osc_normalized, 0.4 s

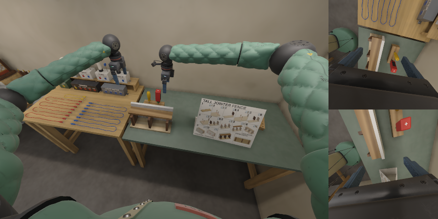R 811 38 373, 0 0 -100, 99 -12 0, 110. L 828 335 411, 0 0 -100, 99 -12 0, 110. Base. Camera 148 9 868, 67 4 -74, 7 -100 0

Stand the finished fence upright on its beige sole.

[0.004, -0.005, -0.010, 0.000, 0.000, 0.000, -0.99, -0.002, 0.002, 0.005, 0.000, 0.000, 0.000, -1.00, 0.000, 0.000, 0.000]
